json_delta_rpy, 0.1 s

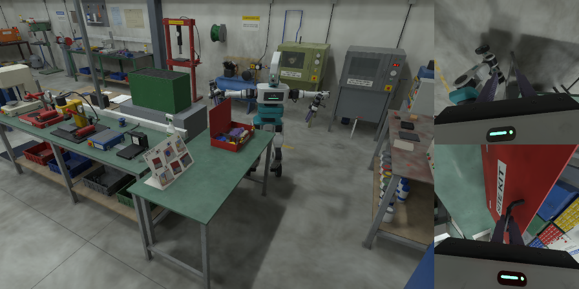R 406 -575 308, 65 22 -72, 38 73 57, 12. L 328 323 150, -5 -29 -95, 99 -17 0, 50. Base. Camera 2701 -496 1219, -87 -3 -50, -3 100 0

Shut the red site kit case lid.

{"right": {"position": {"x": 10.1, "y": 19.9, "z": 0.3}, "rotation": {"roll": -1.9, "pitch": 1.1, "yaw": 0.2}, "grip": 0.07}}
